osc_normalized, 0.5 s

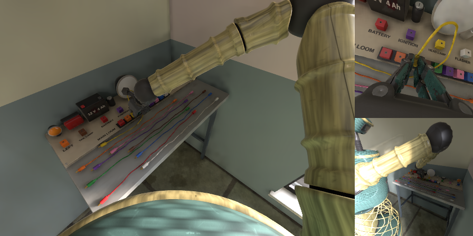R 635 226 63, 38 44 -81, 77 -64 2, 11. Base. Camera 130 2 567, 68 2 -74, 3 -100 0

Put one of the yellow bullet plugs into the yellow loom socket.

[-0.003, -0.003, -0.047, -0.012, 0.000, 0.000, 1.00, 0.000, 0.000, 0.000]
